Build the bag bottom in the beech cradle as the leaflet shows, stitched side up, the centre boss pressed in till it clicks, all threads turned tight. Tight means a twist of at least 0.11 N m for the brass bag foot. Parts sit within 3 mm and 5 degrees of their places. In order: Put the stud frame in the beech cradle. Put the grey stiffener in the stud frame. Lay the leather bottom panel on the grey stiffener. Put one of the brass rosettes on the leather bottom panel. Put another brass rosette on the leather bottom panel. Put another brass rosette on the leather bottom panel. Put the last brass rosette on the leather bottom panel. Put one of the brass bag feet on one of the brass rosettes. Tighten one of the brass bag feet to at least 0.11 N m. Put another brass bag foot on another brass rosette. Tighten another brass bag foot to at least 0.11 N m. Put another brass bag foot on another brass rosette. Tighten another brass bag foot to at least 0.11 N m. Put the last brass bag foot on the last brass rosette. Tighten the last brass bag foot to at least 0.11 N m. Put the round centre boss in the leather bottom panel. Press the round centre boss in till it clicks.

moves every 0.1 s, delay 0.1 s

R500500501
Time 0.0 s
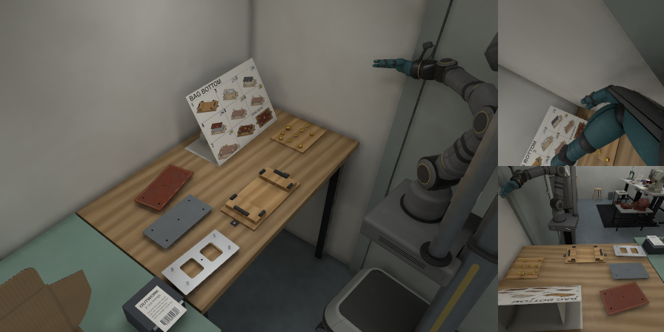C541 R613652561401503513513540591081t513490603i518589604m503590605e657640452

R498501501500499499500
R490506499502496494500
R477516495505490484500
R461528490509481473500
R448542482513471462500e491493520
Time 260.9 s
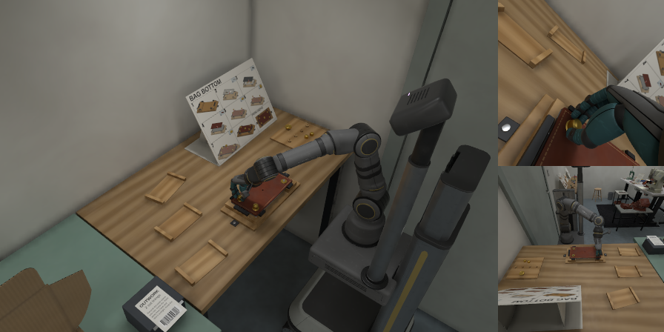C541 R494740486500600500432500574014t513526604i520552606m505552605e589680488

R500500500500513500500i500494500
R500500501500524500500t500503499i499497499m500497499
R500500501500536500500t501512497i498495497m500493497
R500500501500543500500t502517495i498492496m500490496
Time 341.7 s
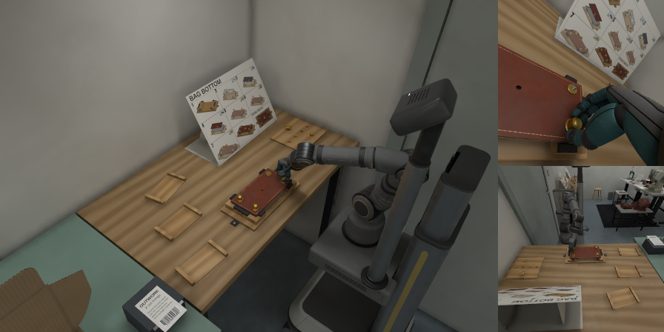C541 R534741509501600499454501589019t512524604i520555605m505555605e619683460

R500499502501429501500
R500500502501429501500
R500501503501429501500
R500501503500429500500e491494553
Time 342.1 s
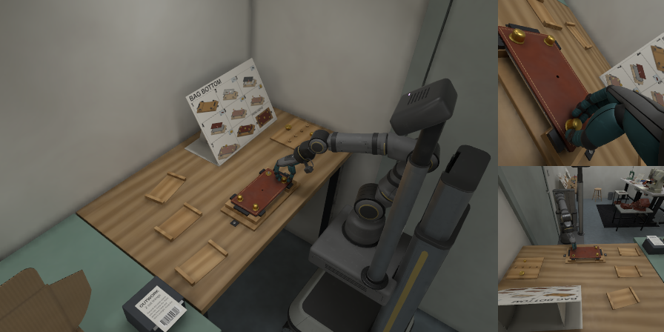C541 R534740509500600499404500528020t513523604i520555605m505555605e631682473

R499501503500429500500
R499500502500429501500
R499500502500429501500
R500500502500429501500
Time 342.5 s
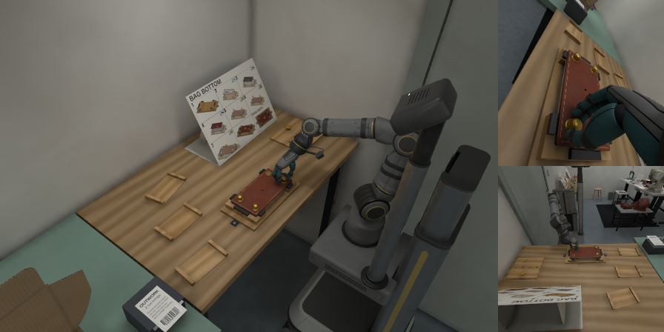C541 R534740509501600500408501460020t513523604i520555605m505555605e625680489

R499499502500429501500
R499499501500428501500
R499500500499428501500
R500501500499429500500
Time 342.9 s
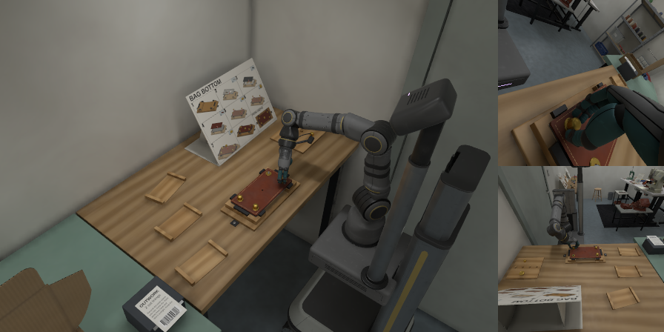C541 R534740510500600501475501403020t513523604i520555605m505555605e601678489

R500501501499443499500
R501501501499465499500
R501500501
R501500501500495499500
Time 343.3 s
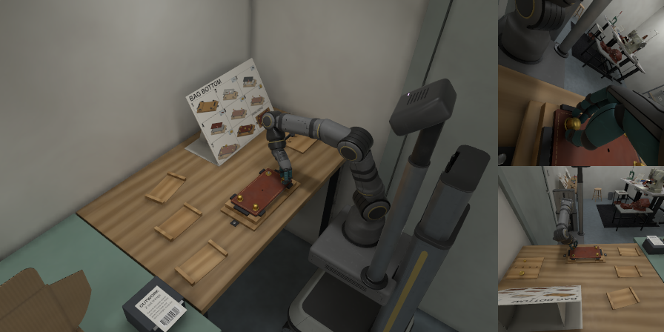C541 R534740510499600500534500406020t513523604i520555605m505555605e583682486

hold
R500500501
Rt500502500i500497500m500497500
R500500501500501500500t500504500i500495500m500495500
